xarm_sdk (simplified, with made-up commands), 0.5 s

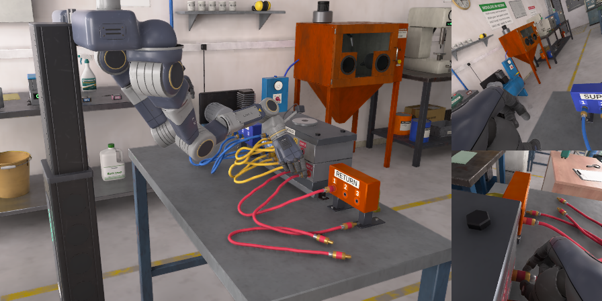R 596 -108 932, 45 0 -89, -26 -96 -13, 1, tips 11 39 121, 15 65 125, 7 45 63, -10 43 56, -22 42 51. L 446 471 1088, 42 1 -91, -72 -61 -34, 19, tips 15 -23 124, 15 -71 126, 7 -44 74, -10 -41 66, -22 -39 59. Base. Camera -255 -1199 1445, 44 84 -31, 89 -46 0
right.set_servo_cartesian([595.6, -108.4, 931.6, -171.9, -25.5, -18.7])
right.set_gripper_position(6)
right.move_thumb(11.4, 39.4, 121.4)
right.move_index(15.2, 64.7, 125.1)
right.move_middle(6.9, 45.4, 62.8)
right.move_ring(-9.9, 43.3, 55.7)
right.move_little(-21.9, 41.7, 50.7)
left.set_servo_cartesian([446.0, 470.9, 1088.5, -159.4, -14.4, -55.0])
left.set_gripper_position(172)
left.move_thumb(14.8, -22.9, 124.3)
left.move_index(15.1, -70.8, 125.6)
left.move_middle(6.6, -43.9, 74.3)
left.move_ring(-10.0, -40.6, 66.3)
left.move_little(-21.5, -38.9, 59.4)
base.move(0.0, 0.0, 0.0)

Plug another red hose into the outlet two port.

right.set_servo_cartesian([603.7, -103.8, 933.3, -170.9, -26.1, -18.7])
right.set_gripper_position(0)
right.move_thumb(18.9, 66.0, 109.2)
right.move_index(21.9, 28.6, 107.6)
right.move_middle(6.9, 45.5, 62.9)
right.move_ring(-10.0, 43.4, 55.4)
right.move_little(-21.6, 41.7, 50.8)
left.set_servo_cartesian([447.9, 471.4, 1087.2, -159.6, -14.3, -54.9])
left.set_gripper_position(174)
left.move_thumb(14.7, -23.0, 124.3)
left.move_index(15.3, -70.8, 125.8)
left.move_middle(6.6, -44.0, 74.5)
left.move_ring(-10.0, -40.6, 66.5)
left.move_little(-21.6, -38.9, 59.7)
base.move(-0.1, 0.0, 0.0)
